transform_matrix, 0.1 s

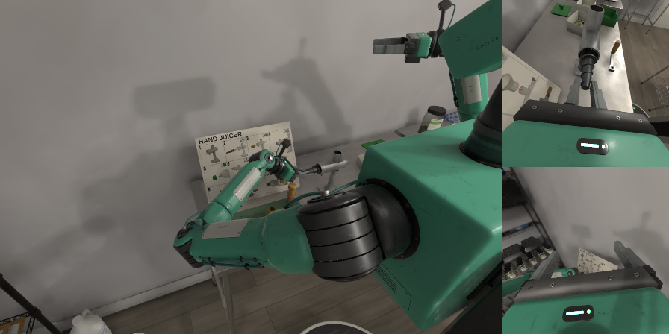R 496 -168 617, 67 73 -10, 73 -68 -5, 110. L 564 -16 145, 0 -85 -53, -100 1 -1, 20. Base. Camera -122 471 796, 74 -29 -60, -37 -93 -1
right matrix: 0.108 0.730 0.675 0.496 0.041 -0.681 0.731 -0.168 0.993 -0.051 -0.103 0.617; gripper: 0.110
left matrix: -0.009 -1.000 -0.001 0.564 -0.529 0.006 -0.849 -0.016 0.849 -0.007 -0.529 0.145; gripper: 0.020
base: 0.000 0.000 0.000

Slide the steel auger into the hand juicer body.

right matrix: 0.107 0.730 0.675 0.496 0.041 -0.681 0.731 -0.168 0.993 -0.050 -0.102 0.617
left matrix: -0.009 -1.000 0.001 0.564 -0.527 0.004 -0.850 -0.032 0.850 -0.008 -0.527 0.146; gripper: 0.000
